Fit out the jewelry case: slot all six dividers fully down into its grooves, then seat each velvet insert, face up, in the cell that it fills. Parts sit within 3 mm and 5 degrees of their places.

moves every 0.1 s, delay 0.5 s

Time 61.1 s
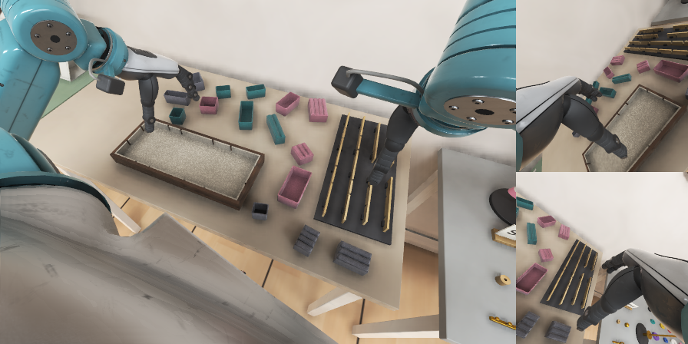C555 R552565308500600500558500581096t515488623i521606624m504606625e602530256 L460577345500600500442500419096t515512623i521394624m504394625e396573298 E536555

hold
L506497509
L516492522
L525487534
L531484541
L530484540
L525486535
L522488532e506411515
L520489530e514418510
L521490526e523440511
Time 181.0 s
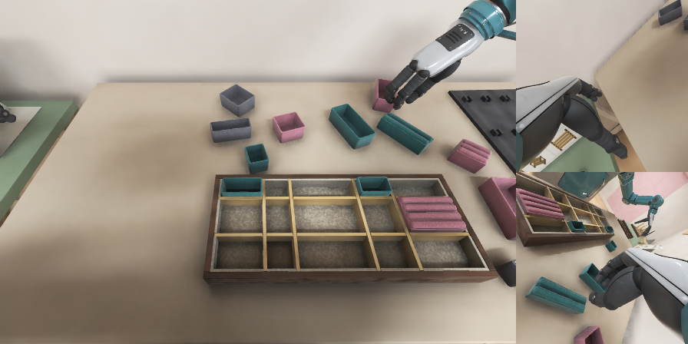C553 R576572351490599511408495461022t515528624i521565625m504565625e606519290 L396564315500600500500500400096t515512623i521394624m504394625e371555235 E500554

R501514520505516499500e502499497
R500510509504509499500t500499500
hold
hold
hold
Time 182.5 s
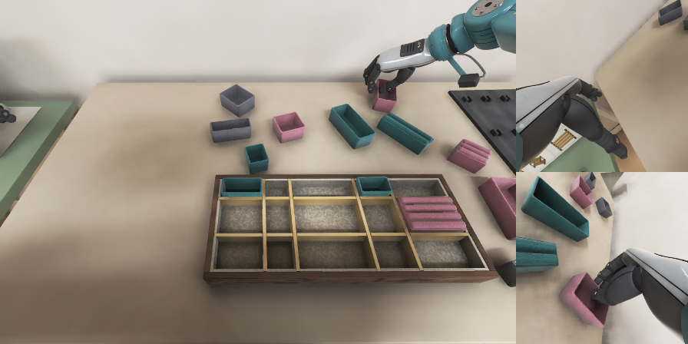C553 R577587381503595531404494527007t515535625i521558626m504557626e602527294 L396564315500600500500500400096t515512623i521394624m504394625e371555235 E500554

R500492500t502520492i499488495m501494497
R500482499500498500500
R501467494500490500500t502518493
R501458487500481500500i498487494m500493497
R500463473500476500500
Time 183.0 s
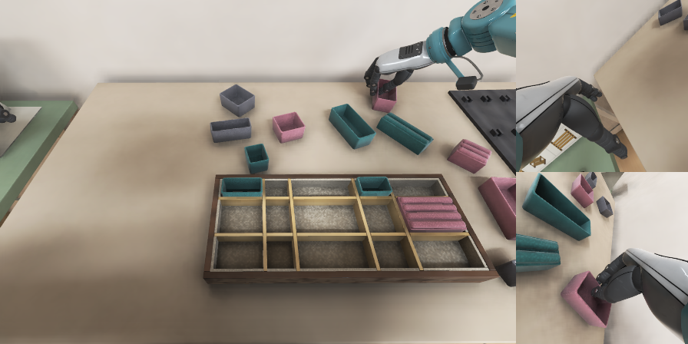C553 R577588381503595532404493527000t515539625i521552626m504553625e602528294 L396564315500600500500500400096t515512623i521394624m504394625e371555235 E500554

R499475460499476500500
R500487451499476500500
R499496448499475501500e526489477
R499500447499475501500
R499501446499475500500
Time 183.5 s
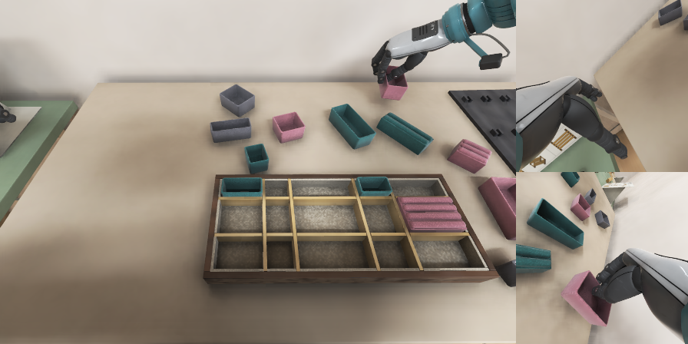C553 R578575379498595532401494514000t516540624i522552625m504553625e601523294 L396564315500600500500500400096t515512623i521394624m504394625e371555235 E500554

R499501446499475500500
R499500447499475500500
R499500447499475500500
R498501447499475500500
R498500447499476500500
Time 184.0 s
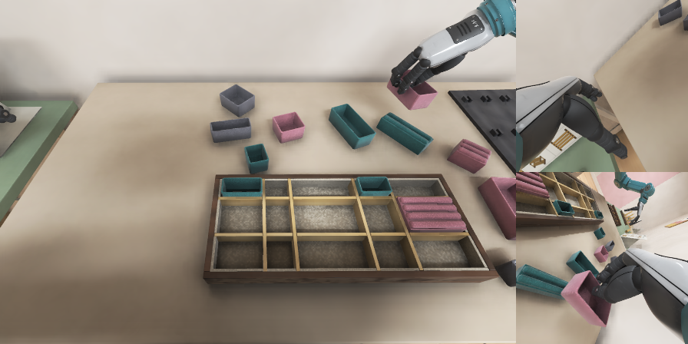C553 R577569357486595529404493475000t516540624i522552625m504553625e614517283 L396564315500600500500500400096t515512623i521394624m504394625e370555235 E500554

R499500447499476500500e512500480
R499500447499475501500
R498501447499475501500
R498501447499475500500
R498500447499475500500
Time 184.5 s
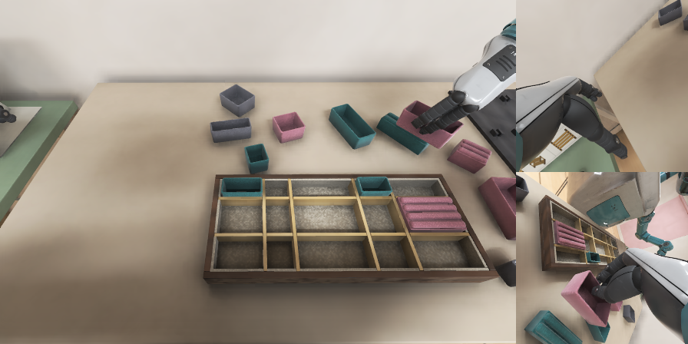C553 R576569327475595519427494432000t516540624i522552625m504553625e624517271 L396564315500600500500500400096t515512623i521394624m504394625e371555235 E500554

R498501447499475500500
R498504450499476500500e506504486
R498510461499480500500e503503493
R498514474499485500500e501502498
R499510487499491500500
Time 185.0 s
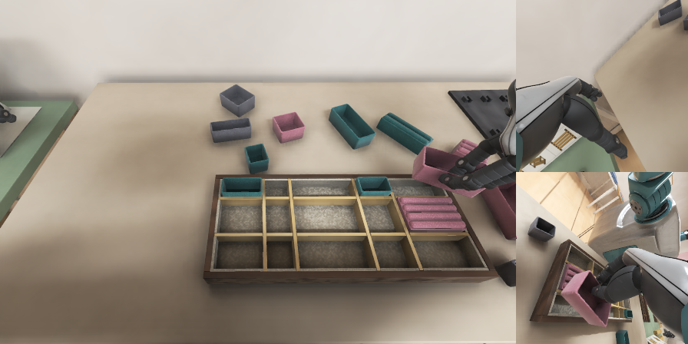C553 R575569301469595508458494409000t516540624i522552625m504553625e631519260 L396564315500600500500500400096t515512623i521394624m504394625e371555235 E500554

R500504495
hold
hold
R500508500501500502500
R500516500501499504500
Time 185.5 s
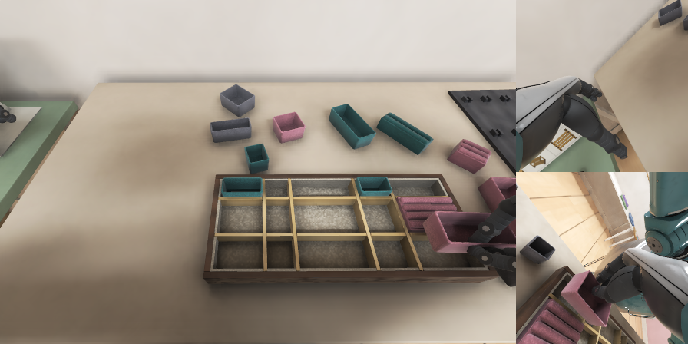C553 R574572276469595494499494400000t516540624i522552625m504553625e634522254 L396564315500600500500500400096t515512623i521394624m504394625e371555235 E500554

R500519499
R500517500
R500514500
R500510500
hold
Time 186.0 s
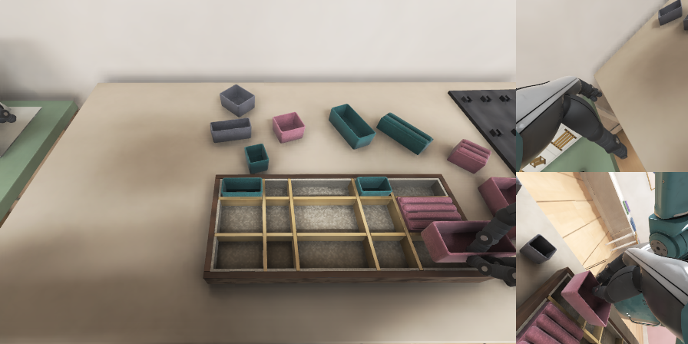C553 R574575275468595493503494400000t516540624i522552625m504553625e634522254 L396564315500600500500500400096t515512623i521394624m504394625e371555235 E500554

hold
hold
R500504501t501510497i499494498m500497499
Rt500499500i500499500m500499500
Ri500501500m500501500
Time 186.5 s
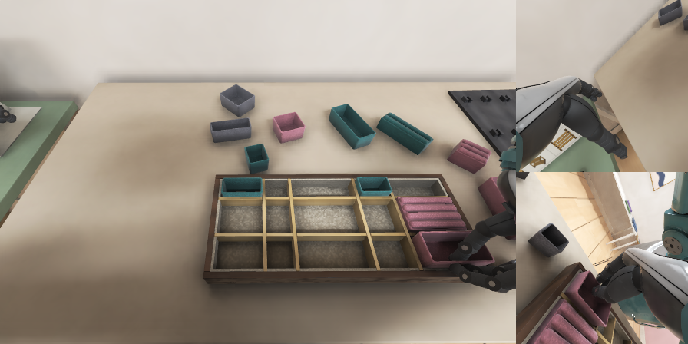C553 R574582275466594493504494400000t515540624i521552625m504553625e634525255 L396564315500600500500500400096t515512623i521394624m504394625e371555235 E500554

R499503502t500499500i500502500m500502500
R499498502t500499500i500503500m500503500
R499491501i500504500m500503500
R497481501500502500500t500492499i500510500m500509500
R493475505500505499500m500509500
R480479515500510498500t500494500i500507500
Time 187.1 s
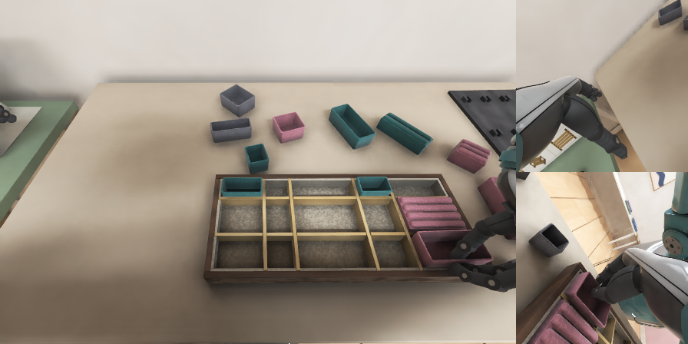C553 R574582275466594493504494400001t515537625i521552625m504553625e634525255 L396564315500600500500500400096t515512623i521394624m504394625e371555235 E500554

R465487525500515497500e484478527
R457494531499517496500
R456497532499518496500
R456499532499518496500
R456500532499518496500
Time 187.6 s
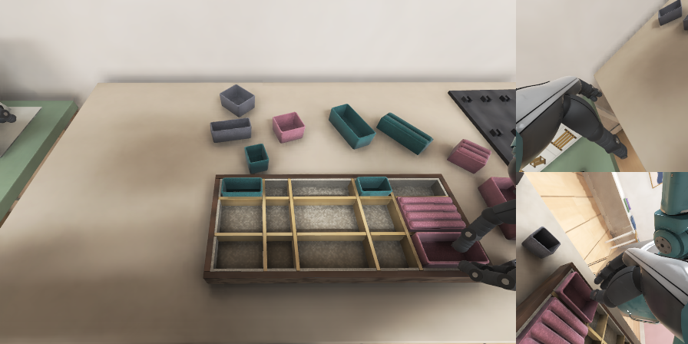C553 R573576276467594494500494400016t515531624i521562625m504562625e634523255 L396564315500600500500500400096t515512623i521394624m504394625e370555235 E500554

R455500532499518497500
R455500532499518497500
R456500532498518497500e466490526
R456500533498518497500
R456500533498518497500
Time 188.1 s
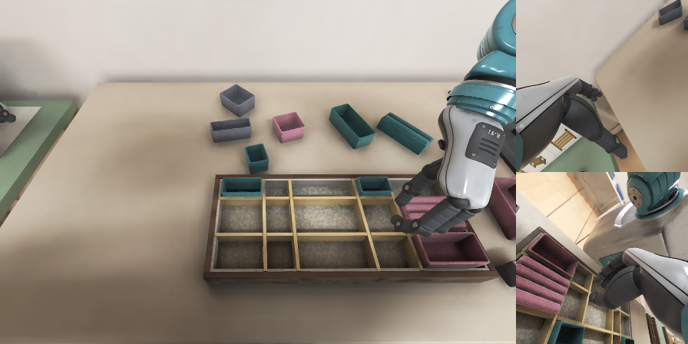C553 R552572291474596502471494405021t515529625i521564625m504564625e622513272 L396564315500600500500500400096t515512623i521394624m504394625e370555235 E500554

R456500533498518498500
R456501533497518498500
R456500533497518498500
R456500533497518498500
R456500533497518498500
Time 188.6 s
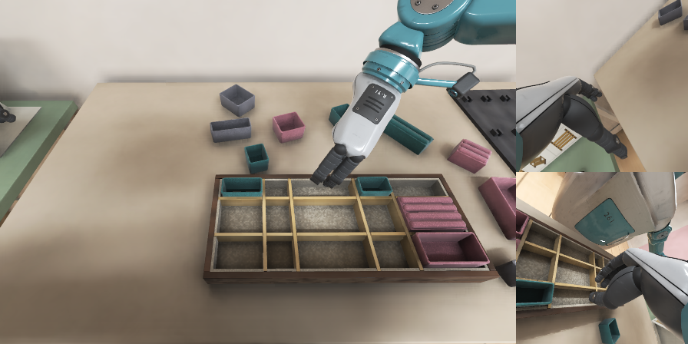C553 R529572308482598505442493419021t515529625i521564625m504564625e604508288 L396564315500600500500500400096t515512623i521394624m504394625e370555235 E500554

R456501533497518498500
R456501534497518498500
R456502534497518499500
R458504532497518499500
R467510525498515499500
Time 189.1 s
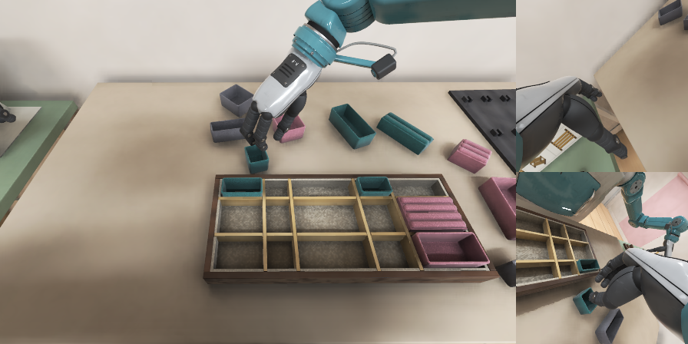C553 R508571323488599504421493439021t515529625i521564625m504564625e583508298 L396564315500600500500500400096t515512623i521394624m504394625e371555235 E500554

R478514517499511500500e476522502
R490511509499506500500
R498505504500503500500
hold
R500500500
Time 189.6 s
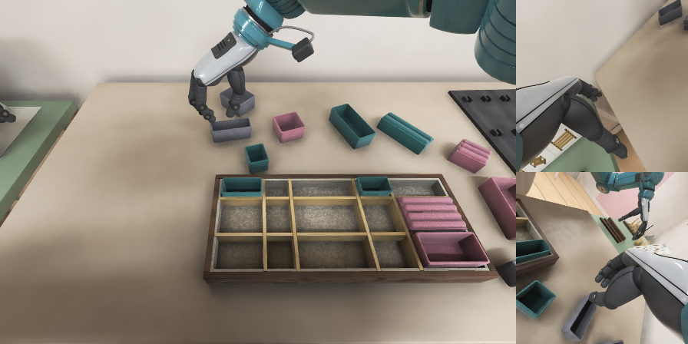C553 R485572340492600500406492468021t515529625i521564625m504564625e557515302 L396564315500600500500500400096t515512623i521394624m504394625e371555235 E500554

R500503500t500504500i500498500m500497500
R501515500t500506500i500496500m500495500e504511502
R501527500t500506500m500495500e504521504
R501526500t500505500i500496500m500495500e503520503
R500517500t500505500i500496500m500495500e502514502
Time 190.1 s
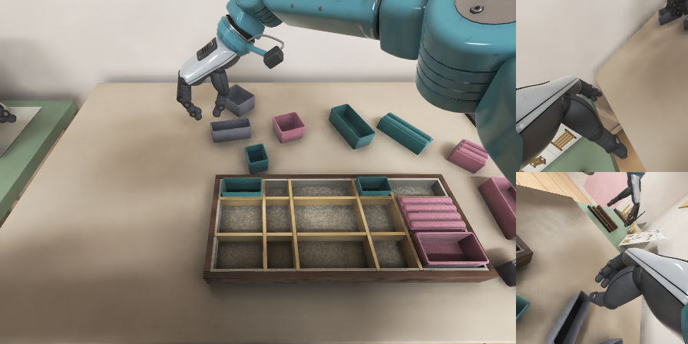C553 R477576347493600498402493482021t515529625i521564625m504564625e550521303 L396564315500600500500500400096t515512623i521394624m504394625e371555235 E500554

R500508500t500505500i500496500m500494500
Rt500505500i500496500m500494500
Rt500505500i500495500m500495500
Rt500500499i500495500m500500499
Rt500505498i500498499m500498498
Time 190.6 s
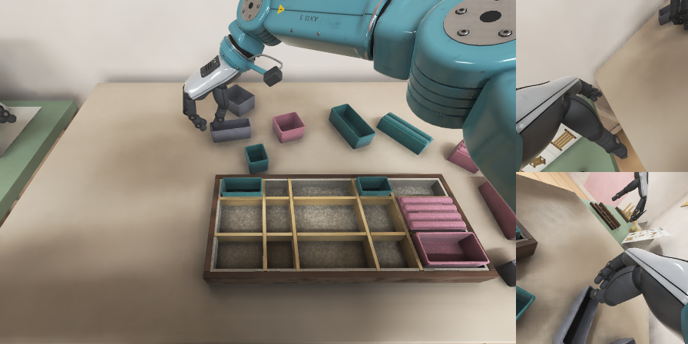C553 R477585346493600498402493482010t515535625i521560625m504559626e551527303 L396564315500600500500500400096t515512623i521394624m504394625e371555235 E500554

R500499500t501513495i499495497m501495497
R500491500t502521493i499491496m501493498
R500482499500497500500t502522492i499489495m501492497e500497499
R502473496500488500500t502520492i499488495e492498497
R506468492500480500500e482498497
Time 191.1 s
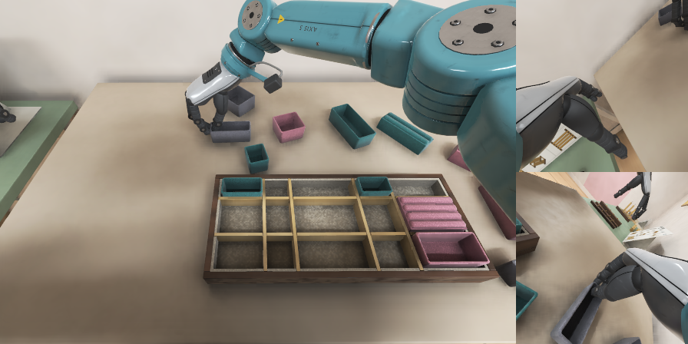C553 R477587346493600499402493482000t515539625i521555626m504553626e551529304 L396564315500600500500500400096t515512623i521394624m504394625e371555235 E500554

R514468488500475500500t501519492e486497497
R522474484500474499500e495496499
R530485483500474499500e507495501
R535492482500474500500
R538497481499474500500
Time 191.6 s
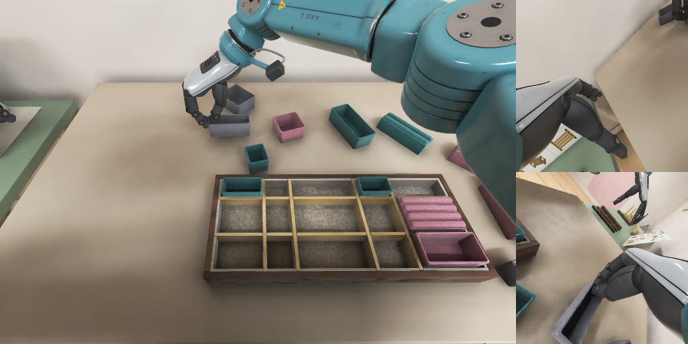C553 R478580346493600498404493475000t516542624i521555625m505553626e550528303 L396564315500600500500500400096t515512623i521394624m504394625e370555235 E500554

R538499482499473499500
R538500483500473499500
R538500483500474499500
R539501483499474499500e521494500
R539501484499474499500
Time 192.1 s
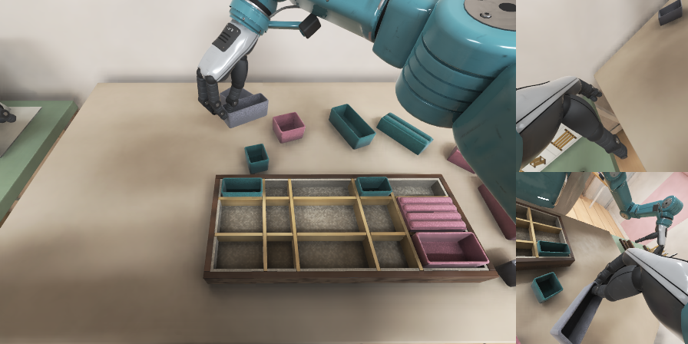C553 R490569338494600496425493435000t516542624i520555625m505553626e551526303 L396564315500600500500500400096t515512623i521394624m504394625e371555235 E500554

R539500485499474500500
R539500485499473500500
R539501486500473499500e522490496
R538501487500474499500e521483494
R538500488500474499500e520478492
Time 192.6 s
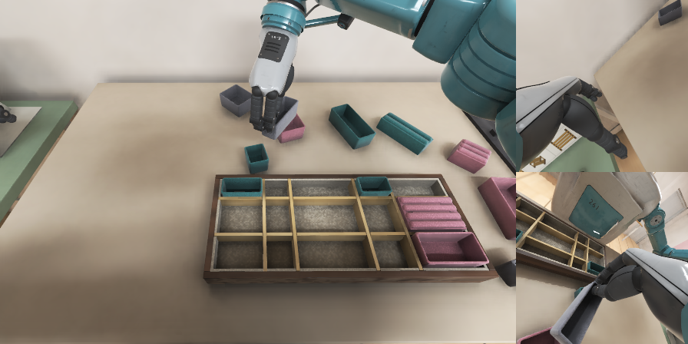C553 R510569329497600494463494407000t516542624i520555625m505553626e563524304 L396564315500600500500500400096t515512623i521394624m504394625e370555235 E500554

R538500488499474499500e518477491
R537500489499474499500e518477489
R536500489500474500500e519476487
R536500490500474500500e517475486 Le500499500
R535499491500474499500e515475485
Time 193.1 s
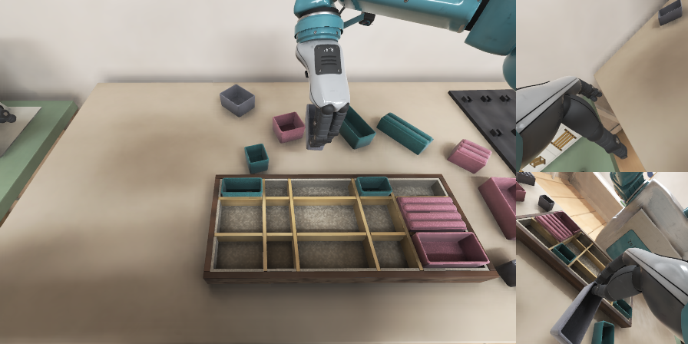C553 R528569322500600494505494400000t516542624i520555625m505553626e575519302 L396564315500600500500500400096t515512623i521394624m504394625e371555235 E500554

R534500492499475499500e517479484
R534499492500475500500e521485484
R533500492500474500500
R532500492500474500500
R531500492500475499500
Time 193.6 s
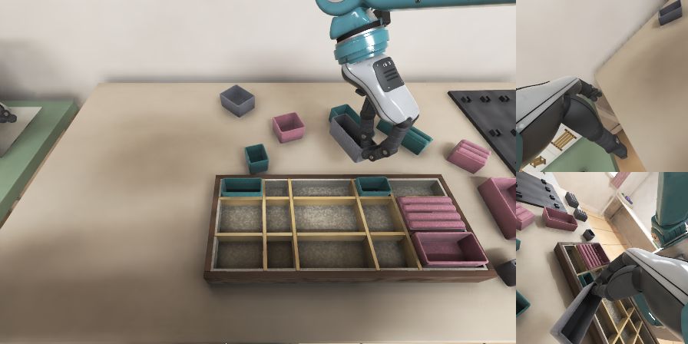C553 R550569316503600495555494416000t516542624i520555625m505553626e585507297 L396565315500600500500500400096t515512623i521394624m504394625e370555235 E500554

R531500493500475499500
R530502493500474500500m500491495
R527504494500475500500
R520508495500479499500e521504483
R512511497500485499500
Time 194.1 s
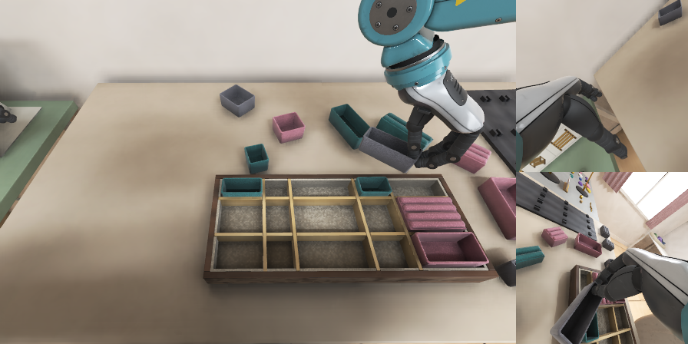C553 R568569312505600497587494451000t516542624i520555625m505553626e597500288 L396565315500600500500500400096t515512623i521394624m504394625e371555235 E500554

R505508499500492500500
hold
hold
hold
hold
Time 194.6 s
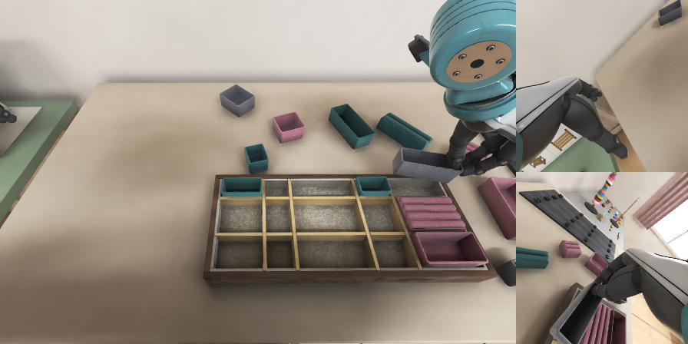C553 R582571309507600500600493493000t516541624i520555625m505552625e612502277 L396564315500600500500500400096t515512623i521394624m504394625e370555235 E500554

hold
R501500500
hold
R501499500
hold
R500500500
R500500500500498500500
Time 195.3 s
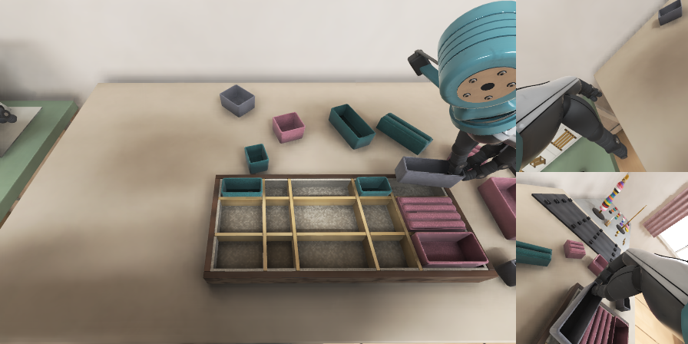C553 R584573309507600500600493500000t516541624i520555625m505552625e614503276 L396565315500600500500500400096t515512623i521394624m504394625e371555235 E500554

R499499500498490501500
R499500500496484502500
R499506500496488502500
R499514500
R500518501
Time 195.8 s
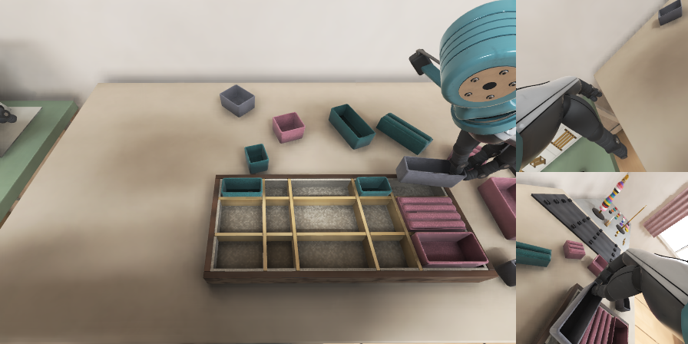C553 R584573309507600500600493500000t516541624i520555625m505552625e614503276 L396565315500600500500500400096t515512623i521394624m504394625e371555235 E500554

R500518500
R500517500
R500515500
R500509500
hold
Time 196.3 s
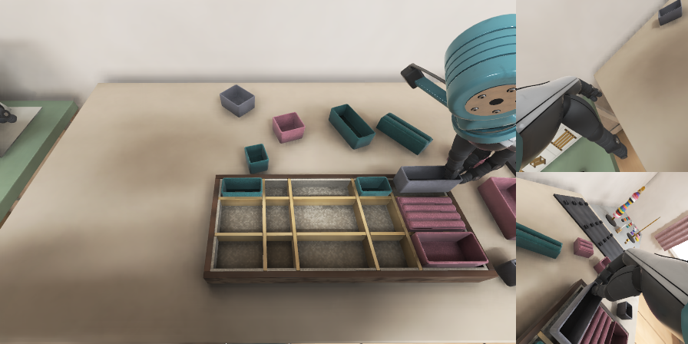C553 R584575309505600496598496517000t516541624i520555625m505552625e616505275 L396565315500600500500500400096t515512623i521394624m504394625e371555235 E500554

Rt500519492m500492496
hold
Rt500515494i500492496m500494497
R500502500t500505498i500497499m500498499
Rt500499500i500501500m501500500
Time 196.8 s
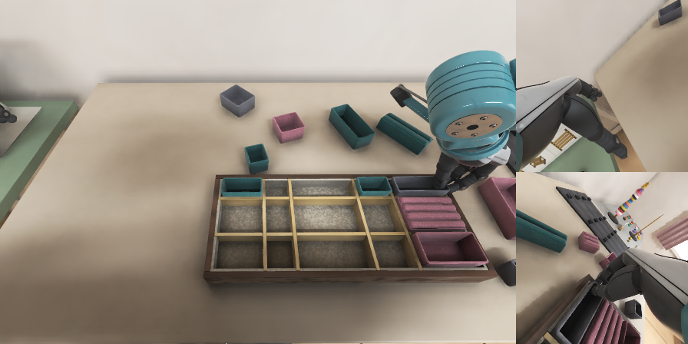C553 R584583309505600496599496517000t516541624i520555625m505552625e616509277 L396565315500600500500500400096t515512623i521394624m504394625e371555235 E500554

Rm501501500
R500501500t500499500i500502500m501502500
R500496500t500499500i500503501m500503500
R501489501t500494500i500507501m500507500e500491495
R502481505t500489499i500513500m500512499
R506477509t500485500i500516500m500513500
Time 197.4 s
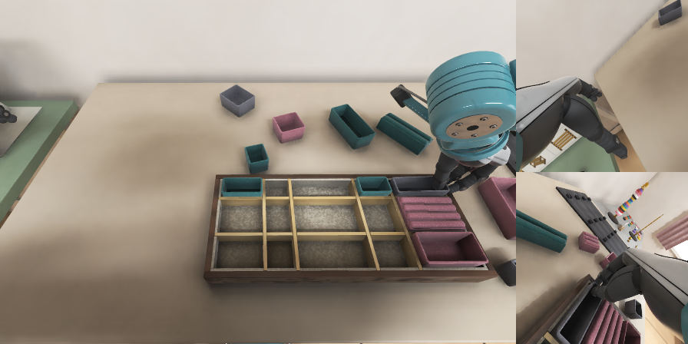C553 R584583309505600497598496517000t515539625i520555625m504553626e616509277 L396565315500600500500500400096t515512623i521394624m504394625e371555235 E500554

R521480516501502500500t500483500i500518500m500515500
R538486521501503501500t500482500i501517500m499516500
R548493519500503501500t500482500i501517500m499517500
R552497514500503500500t500482500i500517500m500519500
R553500509501503500500t500482500i500518500m500519500
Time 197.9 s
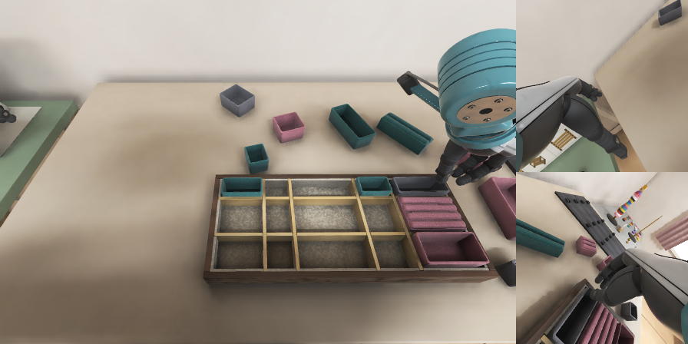C553 R584577310505600496599496517018t515531624i520565625m505563625e616506276 L396564315500600500500500400096t515512623i521394624m504394625e371555235 E500554

R554501503502503500500t500486499i500510500m500515500e523523470
R555501496501503500500i500504500e523531468
R554500490501503499500i500499500e520532467
R552501483501503499500e517531464
R549500477501503500500t500499500
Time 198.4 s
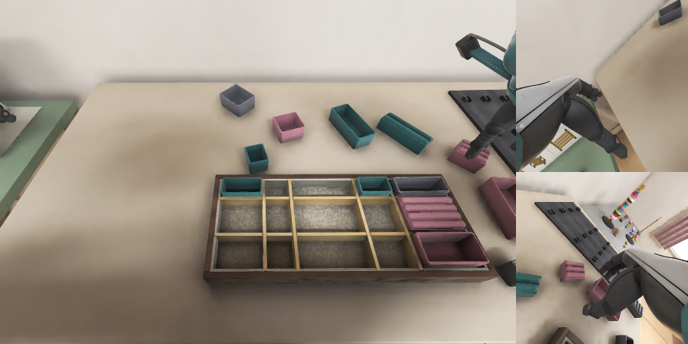C553 R606572319503600496599497512073t515504625i521594626m504590625e625509265 L396564315500600500500500400096t515512623i521394624m504394625e371555235 E500554

R546500471501503500500
R543500467501503499500
R538501462500503499500
R533501458500503500500e500527457
R528501455500503500500e496522457
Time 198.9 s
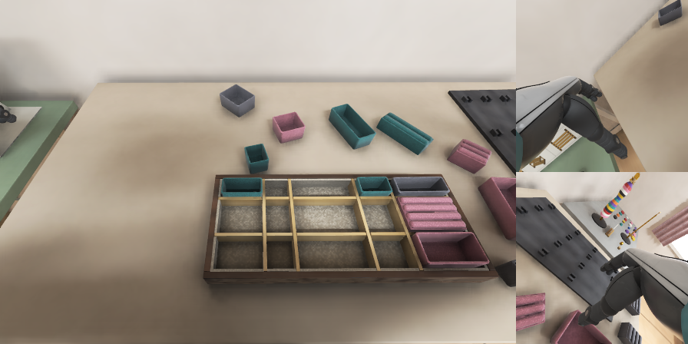C553 R634572314502600498600498506092t515493624i521598627m504601625e636524248 L396564315500600500500500400096t515512623i521394624m504394625e371555235 E500554

R525501452500503500500e493516455
R519503450501503500500e490509451
R514506450500503500500e488501449
R506510460500503500500e487496459 Le500500502
R499512473e489495470
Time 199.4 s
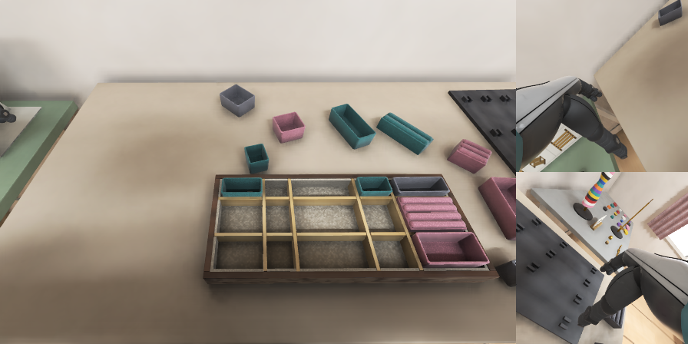C553 R655572294501600499600499501092t515492624i521597627m504601625e639540226 L396564315500600500500500400096t515512623i521394624m504394625e370555235 E500554

R497509486e494496485
hold
R500501500
hold
R500503500t500504501m500498500
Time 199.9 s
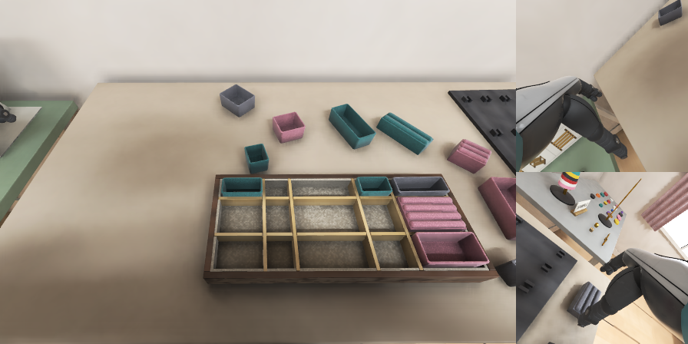C553 R662576271501600500600499496092t515492624i521597627m504601625e633544202 L396564315500600500500500400096t515512623i521394624m504394625e371555235 E500554

R500514499t500510501i500499499m500492500e499492497
R500526499t500513500i500495499m500488500
R499525500m500488500
R499517500t500508499i500498498m500488500
R500509499t500510500i500495499m500490500
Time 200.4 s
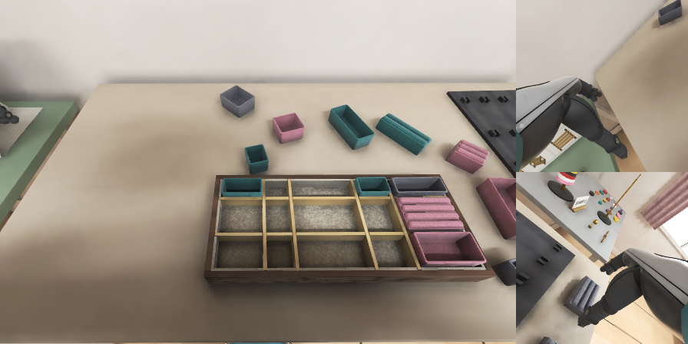C553 R661578269501600500600499496092t515492624i521597627m504601625e632544198 L396565315500600500500500400096t515512623i521394624m504394625e371556235 E500554

Rt500499500i500491499m500501500
Ri500490500
Rt500504500i500502500m500498499
Rt500513500i500501500m500496499
R500499501t501518499i500498500m500494499
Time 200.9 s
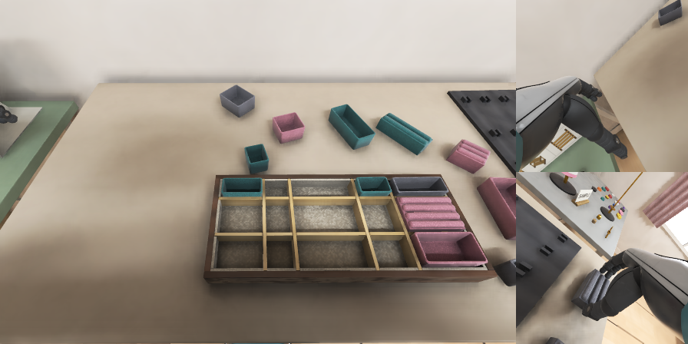C553 R661587269501600500600499496069t515505624i521591626m504588625e631541196 L396565315500600500500500400096t515512623i521394624m504394625e371555235 E500554

R500492502t500515500i500494500
R501482505500498500500i500492500m500492499
R504472518500491500500e506497513
R505467532500484500500t500514499e509498521
R498467541500480499500m500493500e511496528
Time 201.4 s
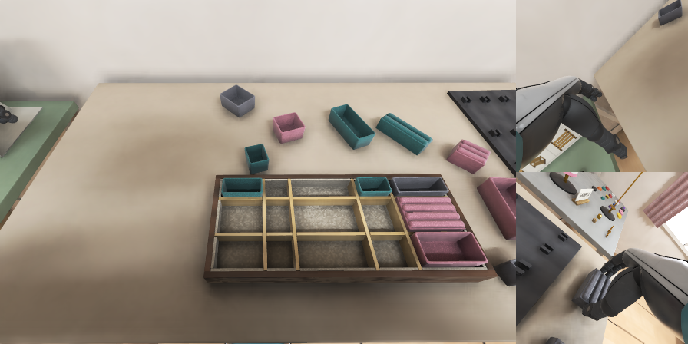C553 R661588269501600500600499496066t515507624i521588625m504588625e631541196 L396565315500600500500500400096t515512623i521394624m504394625e371555235 E500554

R486472544500479499500e510494528
R475481543500478500500e509495527
R467493542500477500500
R463497542501477500500
R460500538500478500500
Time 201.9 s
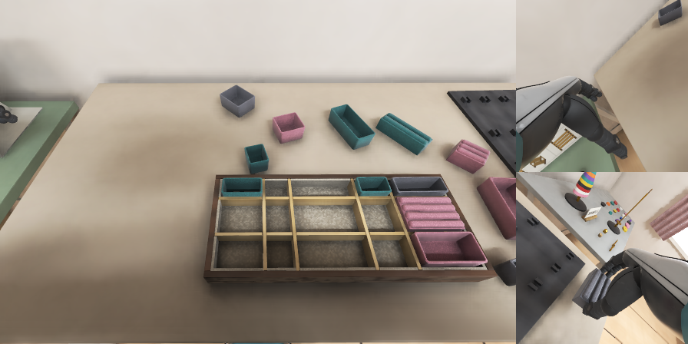C553 R662576278501600500599499511065t516507625i521588625m504587625e633540201 L396565315500600500500500400096t515512623i521394624m504394625e371555235 E500554

R457500536500478500500
R455500534500478501500
R454500531501477501500
R452500528501477500500
R451500525500478500500
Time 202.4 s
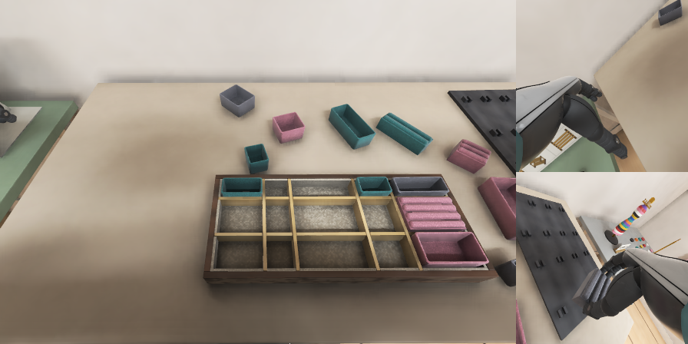C553 R647569300501600500586499550065t516507624i521588625m504588625e638537215 L396564315500600500500500400096t515512623i521394624m504394625e371555235 E500554

R449500523500478501500
R448500520500478501500
R447500517500477500500
R446500513501477500500
R446500510501477501500e494494527
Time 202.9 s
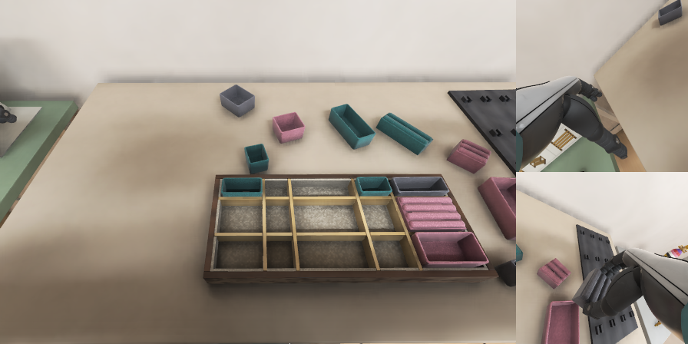C553 R625569316501600501562499578065t516507624i521588625m504588625e639534230 L396565315500600500500500400096t515512623i521394624m504394625e371555235 E500554

R445500507500478501500e493492527
R445499505500478500500
R444500501500477500500
R445500497500477501500
R445500494500477501500
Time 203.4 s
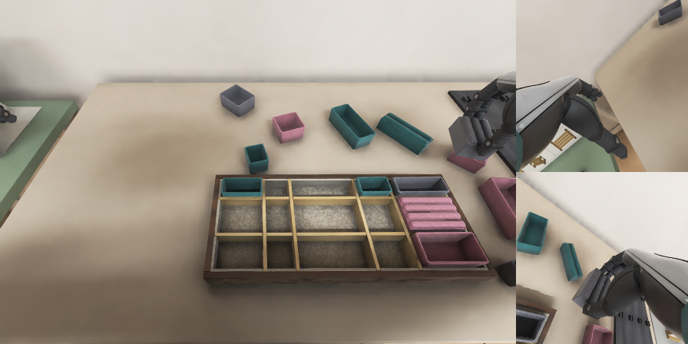C553 R597569326501600501525499597065t516507624i521588625m504588625e637532245 L396565315500600500500500400096t515512623i521394624m504394625e371555235 E500554

R445500491500476501500
R446500488500476501500e483494527
R447500485500477500500e482492527
R448499481500477500500
R448500478500476501500
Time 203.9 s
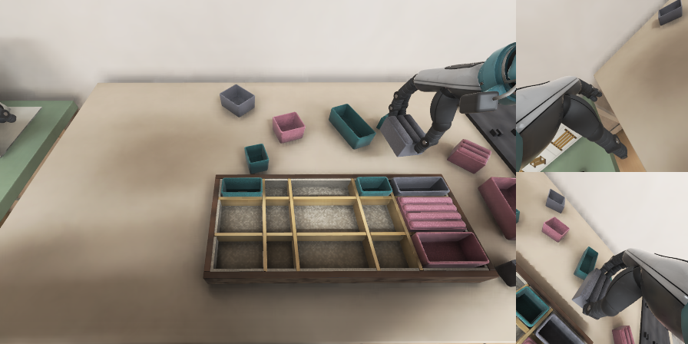C553 R565569327500600501480499598065t516507624i521588625m504588625e632528261 L396564315500600500500500400096t515512623i521394624m504394625e370555235 E500554

R450500475500475501500
R452500472500475500500
R454500469500475500500
R456500466499475501500e472495522
R459500463499475501500e472489519
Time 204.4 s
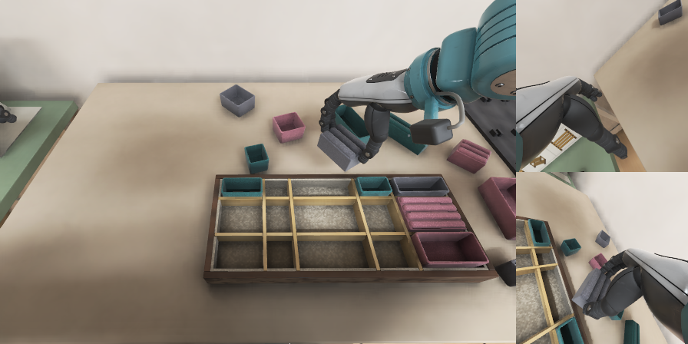C553 R536569319500600501440499580065t516507624i521588625m504588625e622525276 L396565315500600500500500400096t515512623i521394624m504394625e371555235 E500554

R461500461500475501500e469492519
R464501459500474500500e468497519
R469504458499475500500e469501517
R480509464499479501500e477504511
R490513473500485501500e487509507
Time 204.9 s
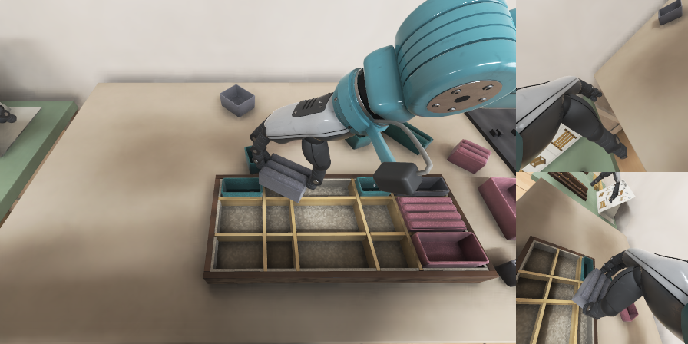C553 R512569302499600500411499545065t516507624i521588625m504588625e608524289 L396564315500600500500500400096t515512623i521394624m504394625e370555235 E500554

R497509486500492501500
hold
hold
hold
R501506502495499503500
